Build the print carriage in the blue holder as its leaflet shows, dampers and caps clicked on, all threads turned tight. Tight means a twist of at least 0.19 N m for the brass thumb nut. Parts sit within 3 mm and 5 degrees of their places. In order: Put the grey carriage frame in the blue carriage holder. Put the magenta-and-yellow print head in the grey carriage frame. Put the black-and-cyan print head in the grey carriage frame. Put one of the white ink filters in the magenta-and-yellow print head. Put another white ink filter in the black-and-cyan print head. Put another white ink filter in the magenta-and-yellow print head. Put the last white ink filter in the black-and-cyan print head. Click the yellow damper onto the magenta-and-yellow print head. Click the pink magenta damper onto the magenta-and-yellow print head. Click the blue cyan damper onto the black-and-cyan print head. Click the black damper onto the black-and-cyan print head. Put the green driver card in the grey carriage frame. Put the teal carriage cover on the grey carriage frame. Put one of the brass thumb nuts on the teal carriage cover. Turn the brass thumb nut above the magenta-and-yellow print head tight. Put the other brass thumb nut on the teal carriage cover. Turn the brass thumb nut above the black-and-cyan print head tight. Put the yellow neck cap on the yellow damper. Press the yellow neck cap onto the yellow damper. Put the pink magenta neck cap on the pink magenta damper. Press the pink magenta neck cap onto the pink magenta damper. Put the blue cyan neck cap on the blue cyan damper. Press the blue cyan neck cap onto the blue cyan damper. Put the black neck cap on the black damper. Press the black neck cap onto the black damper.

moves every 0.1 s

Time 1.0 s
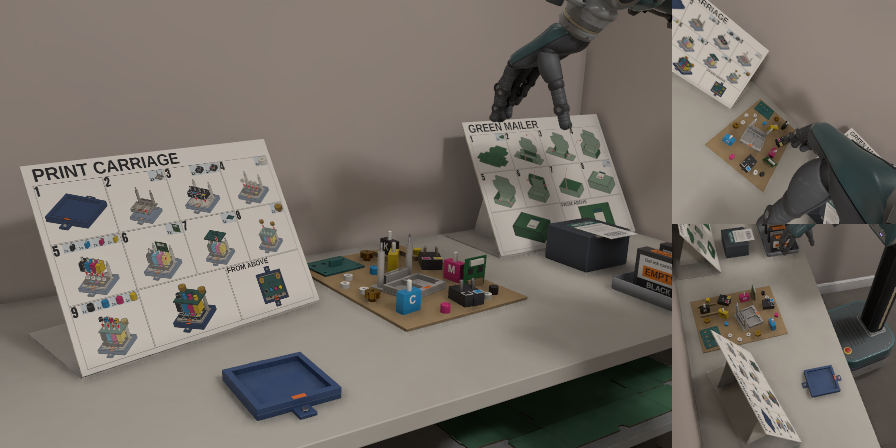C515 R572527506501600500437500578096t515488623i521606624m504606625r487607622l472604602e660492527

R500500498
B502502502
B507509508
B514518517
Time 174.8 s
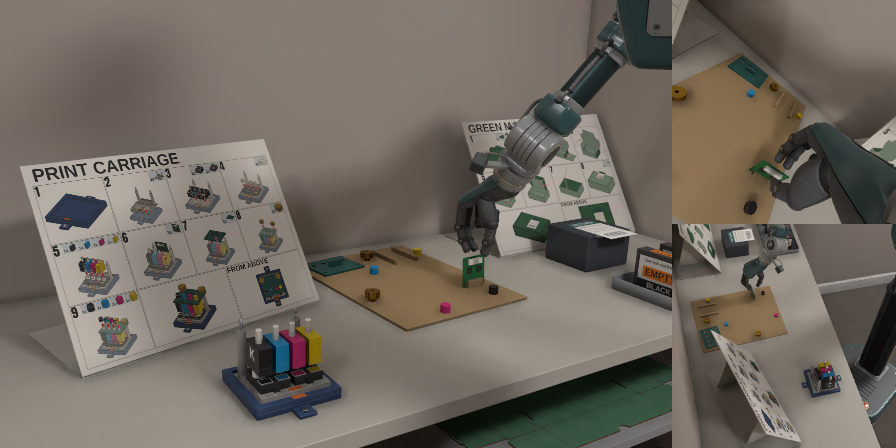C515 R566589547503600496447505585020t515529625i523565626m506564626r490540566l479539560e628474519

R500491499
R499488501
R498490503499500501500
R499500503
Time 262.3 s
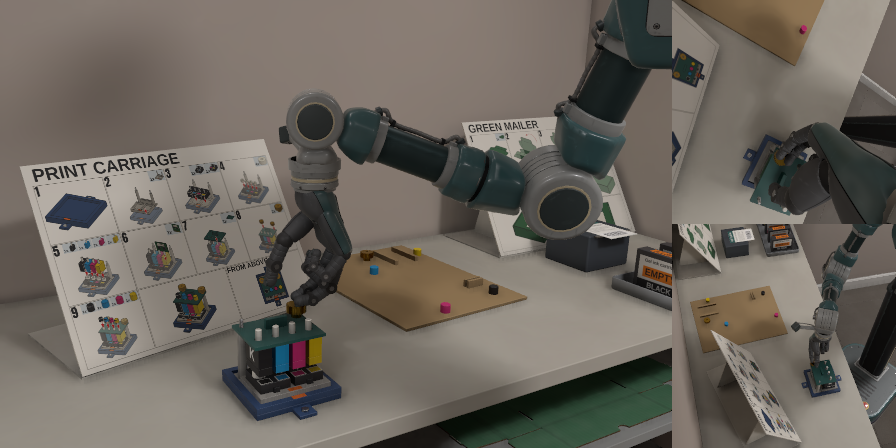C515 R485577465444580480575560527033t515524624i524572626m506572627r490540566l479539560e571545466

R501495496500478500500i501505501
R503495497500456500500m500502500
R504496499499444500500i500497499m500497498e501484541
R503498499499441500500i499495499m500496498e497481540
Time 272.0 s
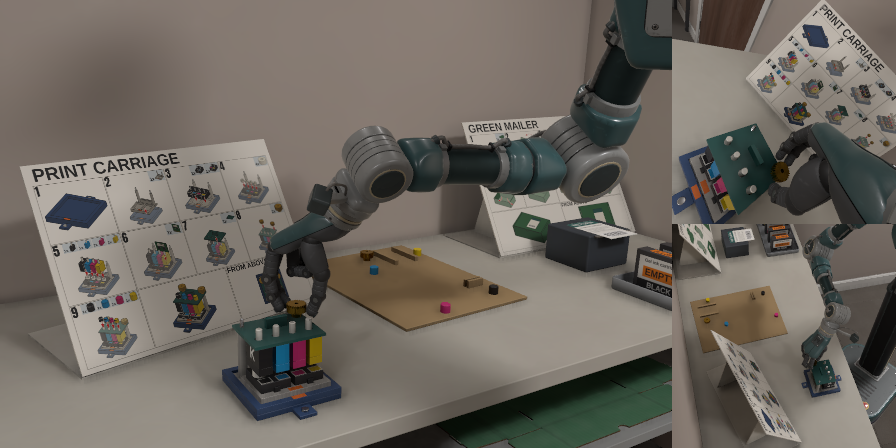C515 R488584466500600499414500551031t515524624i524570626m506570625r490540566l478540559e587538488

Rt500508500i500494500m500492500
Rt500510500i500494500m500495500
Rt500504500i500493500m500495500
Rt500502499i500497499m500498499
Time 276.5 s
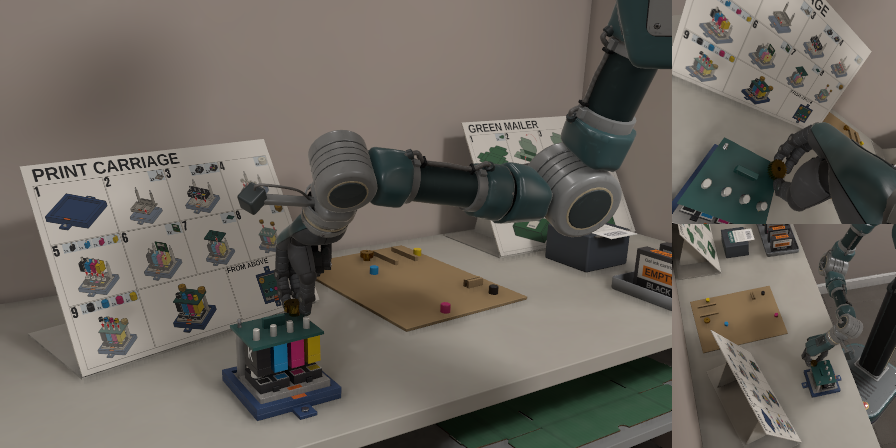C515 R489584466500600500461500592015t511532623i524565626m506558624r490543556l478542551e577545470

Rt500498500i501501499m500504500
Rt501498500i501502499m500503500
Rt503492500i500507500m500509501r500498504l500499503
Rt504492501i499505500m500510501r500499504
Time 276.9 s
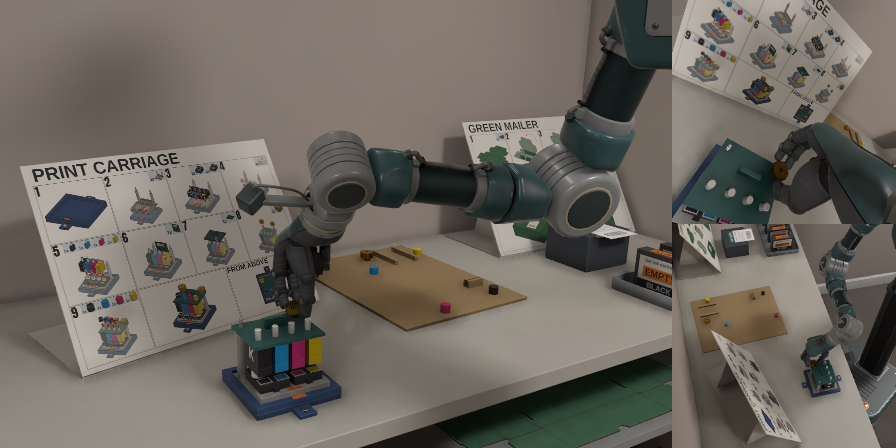C515 R488584466500600500461500592026t512526623i525569625m506566624r490542558l478541552e577545470

Rt503495501i499502500m501509501r500498507l501498506
Rt502499501i499500500m500503501l500499504
R500500499500497500500m500499500r500500504l500500503
R500500499500490500500m500498500r500500502l500500502
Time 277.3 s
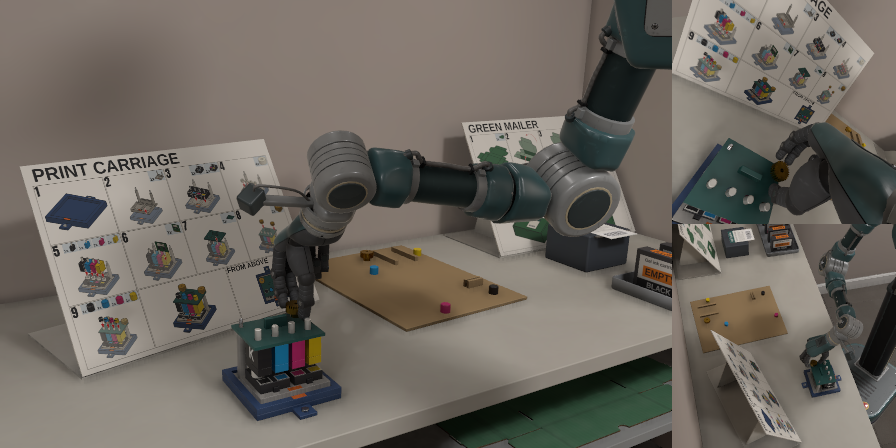C515 R488584465500600500458500591032t514523624i524570625m506570625r490541564l478540557e577545470

R501500499500485501500r500500502e509495519
R501500500500483501500
R501499500500483500500r500500502l501500501
R500499499500483500500
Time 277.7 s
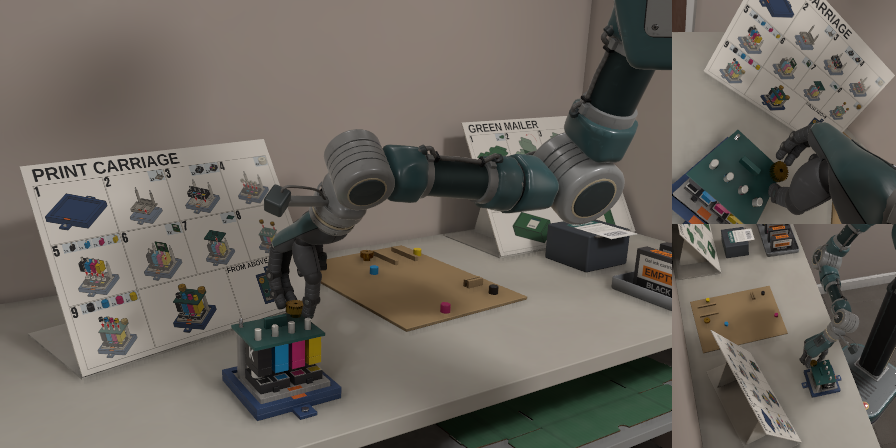C515 R488584466500600500437500578031t514524624i524570625m506570625r490541566l478540559e581543478

R500500499500483500500
R501500499500483500500l500499501
R501500499500483500500
R501499499500483500500
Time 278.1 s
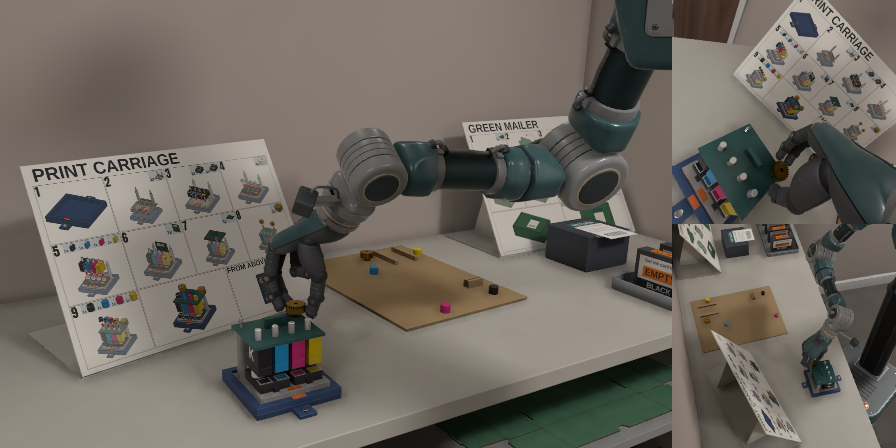C515 R488584466500600500420500559031t514524624i524570625m506570625r490541566l478539560e585540484

R500499499500487500500
hold
hold
hold
hold
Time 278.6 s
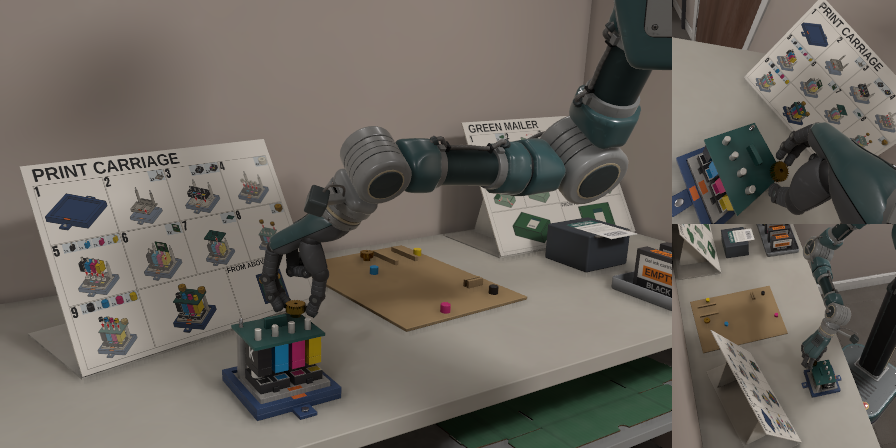C515 R488584466500600500415500552031t514524624i524570625m506570625r490541566l478539560e586538487

hold
R500500499
R500500499500499500500
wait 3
Rt501506500i500495500m500495500
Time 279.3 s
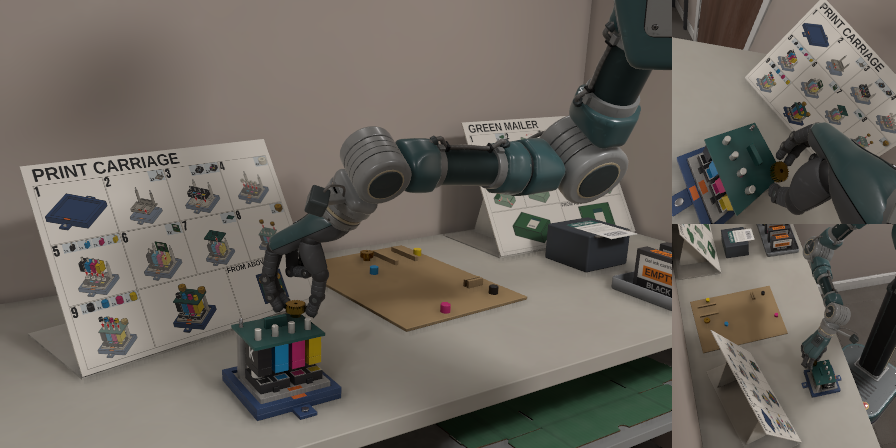C515 R488584466500600500414500552031t514524624i524570625m506570625r490541566l478539560e586538488

Rt501511500i500489500m500490500
Rt501510498i499496499m500496499r500500499l501500499
Rt500501500i500499500m500499500r500499500l501500500
Rt500499500i500499500m500497500
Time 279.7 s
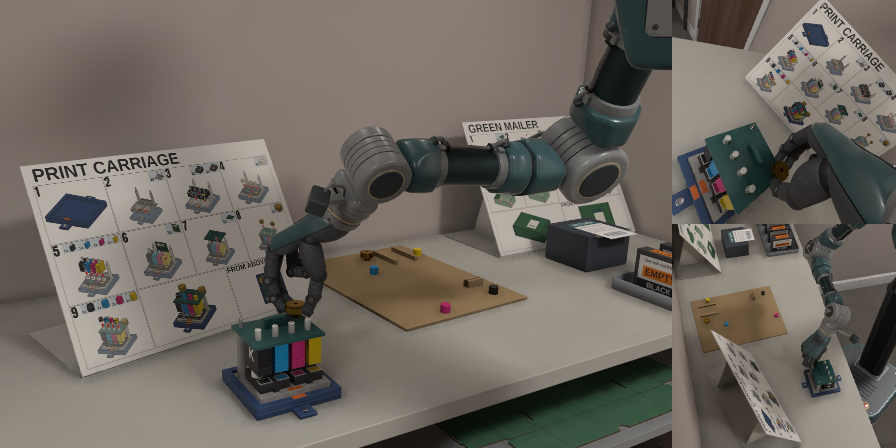C515 R488584466500600500414500552020t515530624i524565625m506564625r490540566l479539559e586538487

Rt501515496i499490498m500492498r500500499l500501499
Rt503531488i497483495m499486494r500500497l500500497
Rt505541480i497479492m499483491l501500497
Rr500500497l501500497
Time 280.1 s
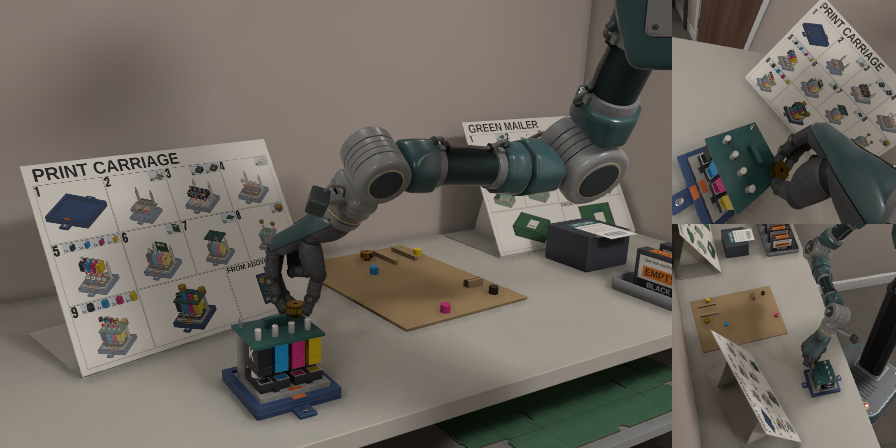C515 R488584466500600500414500552014t515532624i525562625m506560624r490540563l479539557e586538487

Ri496479491m499483491r500500497
R499499498500503501500l501500498
R500499498500509501500t505536483i495482493m499484493r500500497l500500498
R500499498500513501500t506533484i497483493m499486493l500500498
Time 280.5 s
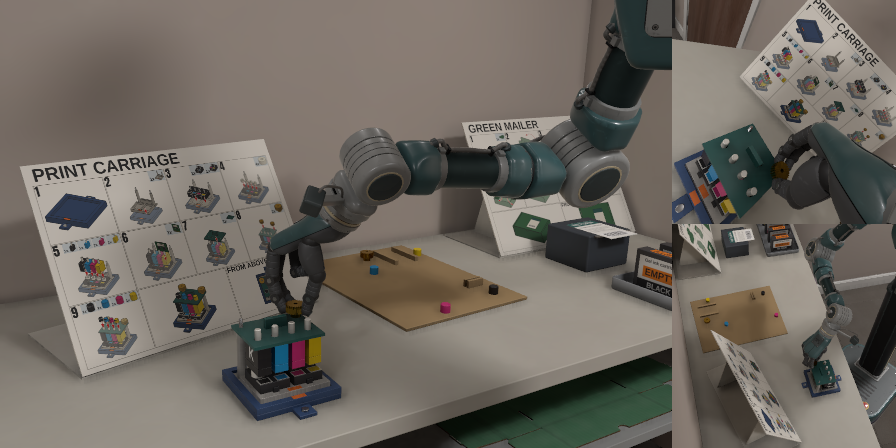C515 R488584466499600500419499559014t513532624i524562625m507560625r490540560l479539554e586539486

R500499498500514500500t506531486i498484494m499487494r500501497l500500498e494505489
R500499498500511500500t506525490i498487495m499489495r500501497l500501498
Rt508525490
R501499499500502500500t509524491i497488496r500501498l500501499
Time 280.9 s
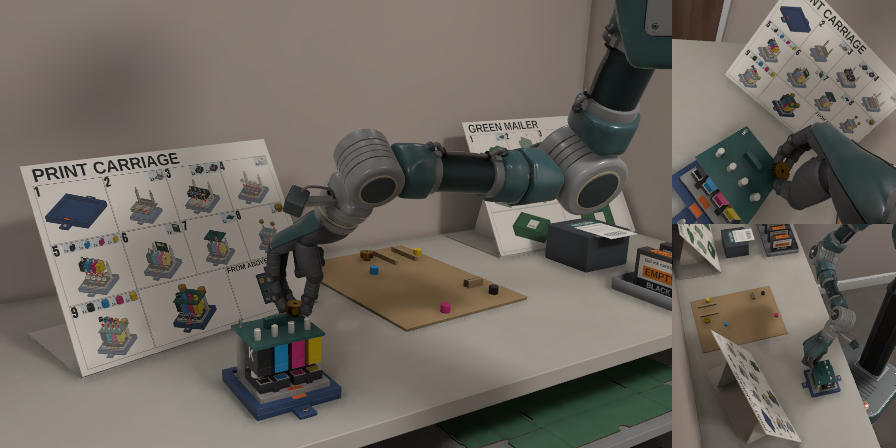C515 R488584466499600499427499568014t511532624i525561625m506561625r490541557l479540552e584541482

Rl500501499
Rt509525491r500501499l500501499
Rt509526490i497487495r499502499l500501499
R500499499500501500500
R500499499500506500500t510527489m499488494
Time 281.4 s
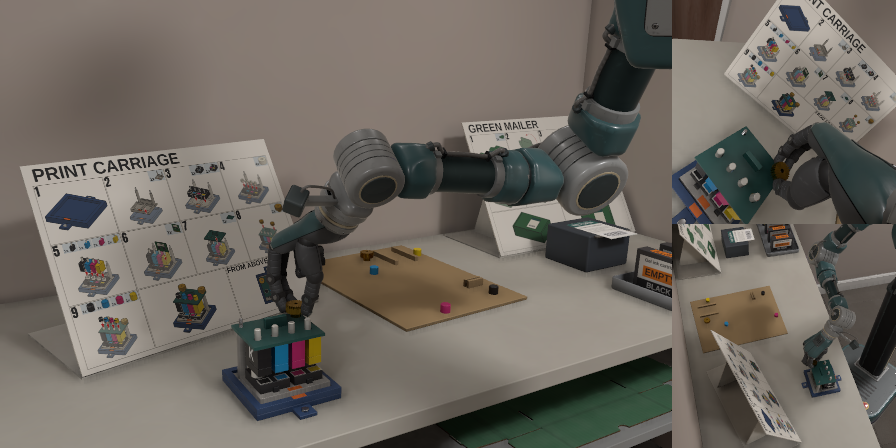C515 R488584466499600499428500569014t512532624i524561625m506561625r490543556l478542551e584541482

R500499499501511500500t510529488i498486495m499487494
R500499498501514500500t511530488i498485495
R500499498500514500500t511531487m500486494
R500499498500509500500i496485494
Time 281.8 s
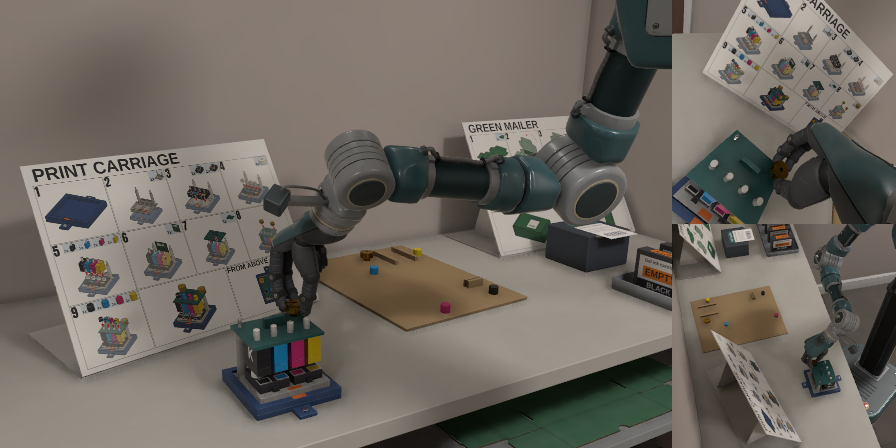C515 R488584466499600500442499581012t512534624i526562626m506559624r490543556l478542551e581543477

Rt512528488m500488494
Rt512525490i496486495m499491496
Rt512523491i497486495m499492496
Rt509517494i498489496m500494497
Rt503506499i499496499m501498500
Rt500499500i499500500m501501500
Rt500499500i499501500m500502500
Rt500499500i500502500m500502500
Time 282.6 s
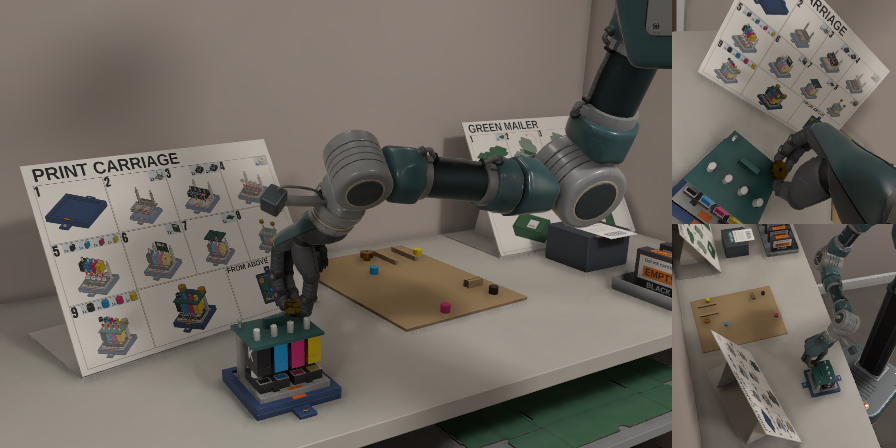C515 R488584466499600500443499582016t511531624i524564626m506560624r490543556l478542551e581544476

Rt501498500i500502500m500503500
Rt501494500i500505500m500506501r500499501l500499501
R500500498t503490500i500508500m501512501r500499502
Rt503491500i500506500m501512500r500498506l500499504
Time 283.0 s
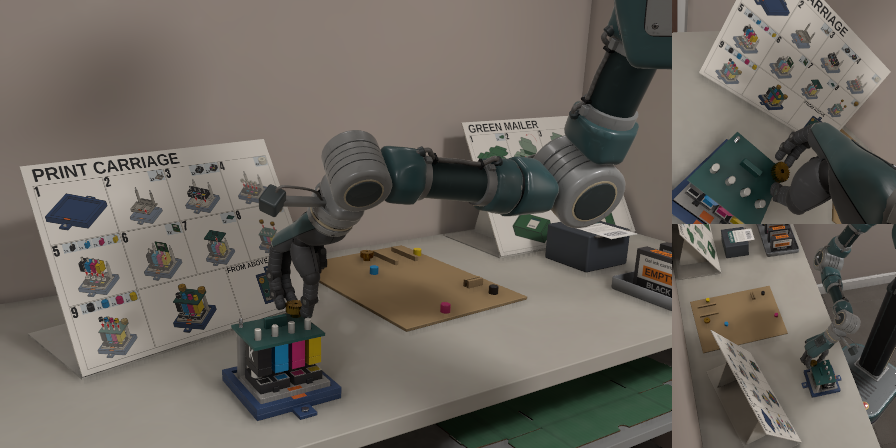C515 R488584465499600500443499582032t513523624i524571626m506570625r490542557l478541552e581544475

Rt502496500m500506500r500499504
Rm500501500l501499506
Rt501501500m500498500r501498503
R500499499r501498504l501499504
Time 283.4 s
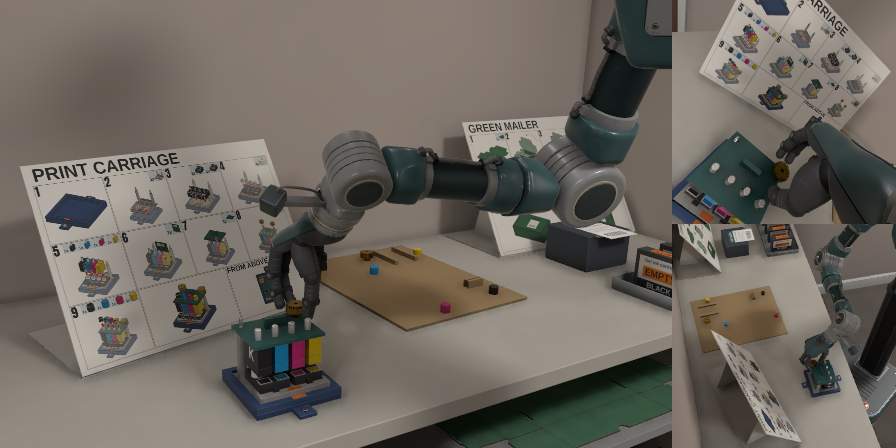C515 R488584466499600500443499582036t515521624i524572626m506573625r490540562l478539558e581544476

R500494499r500499503
R501488500r500500502
R503484508r500501501
R506484519500501500500r500501501
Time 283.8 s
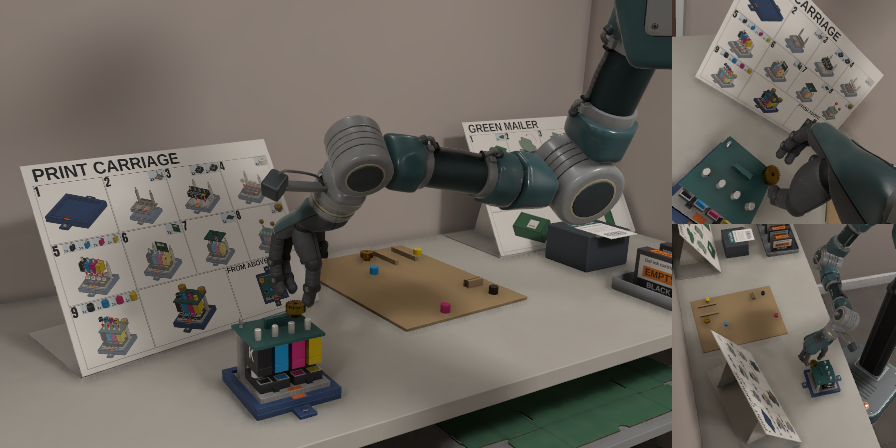C515 R489579468499600500443499582036t515522624i524572626m507572625r490540565l479539559e581543477

R509490534500502500500r500501501e511491522
R512497546500503500500e516489526
R513502552500504500500e519488525
R513505551500504500500e519488522
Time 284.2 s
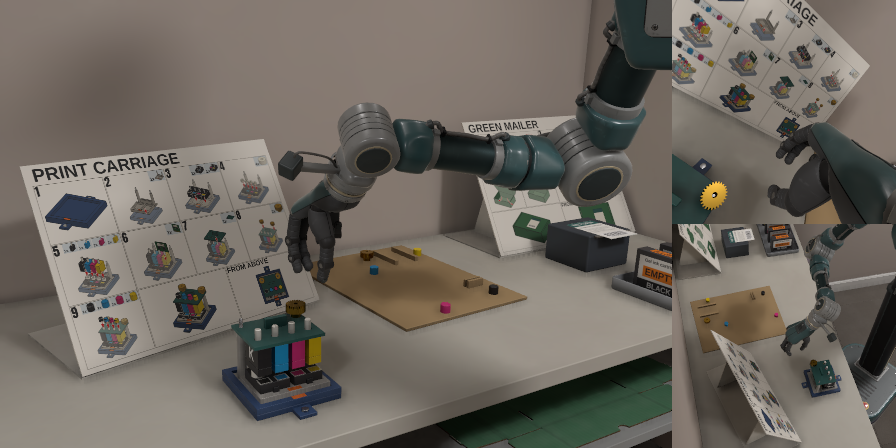C515 R494578488499600500447500585036t515522624i524572626m507572625r490540566l479539559e588539486

R513506551500504500500e518487521
R513506552500505500500e517487519
R513507552501505500500e515487517
R513507551501504500500e514487516
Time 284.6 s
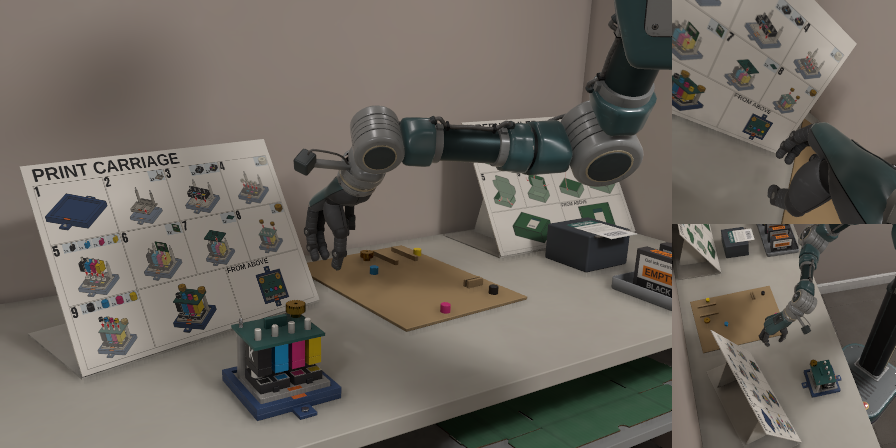C515 R500582510500600500452500588036t515522624i524572626m507572625r490540566l479539559e595534494

R514507551500504500500e512487515
R514507552500505500500e510487514
R513507552501505500500e507488513
R512507551501504500500
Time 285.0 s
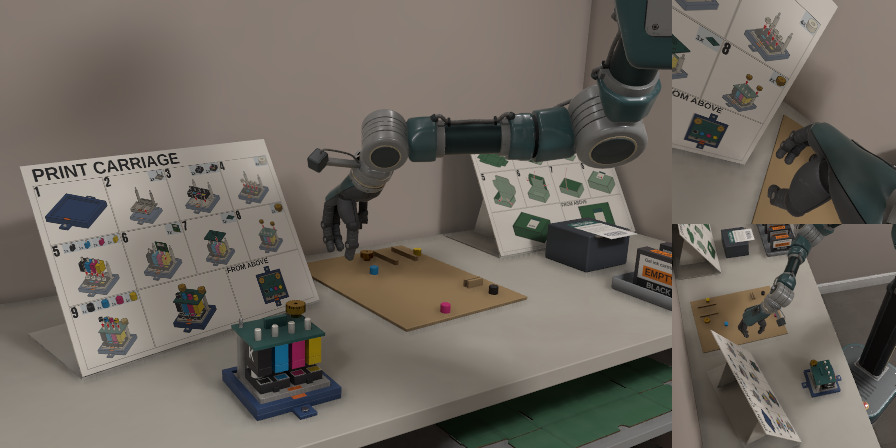C515 R506585533500600500458500591036t515522624i524572626m507572625r490540566l479539559e599528500

R513507551500504500500
R514507551500505500500
R513507551501504501500
R513507551501504501500
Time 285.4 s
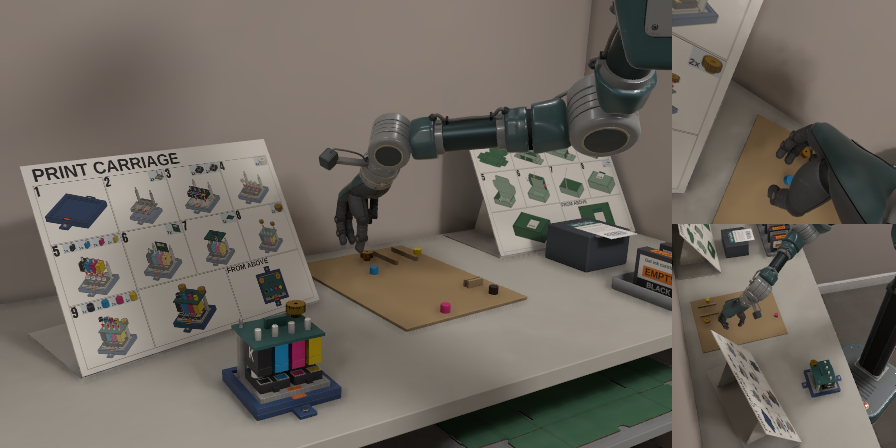C515 R511589555499600500464500593036t515522624i524572626m507572625r490540566l479539559e599525504

R514509551501505500500
R513509550501505500500
R512511545501504500500
R511511539
